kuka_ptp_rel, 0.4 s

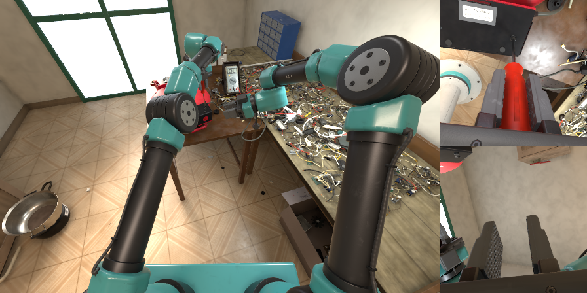R joints -7 39 89 59 57 -115, 642 -36 281, 8 92 -38, -100 9 0, 29. L joints -18 69 27 -19 83 -131, 850 78 278, 13 -4 -99, 49 -86 10, 21. Camera 47 -1 739, 66 -1 -75, -1 -100 0

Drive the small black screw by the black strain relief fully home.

R: PTP_REL {A1 -0.01, A2 -0.10, A3 0.13, A4 0.04, A5 -0.04, A6 -0.07}
L: PTP_REL {A1 -0.43, A2 1.85, A3 -6.82, A4 0.15, A5 5.16, A6 0.13}
L: GRIP(0.2)
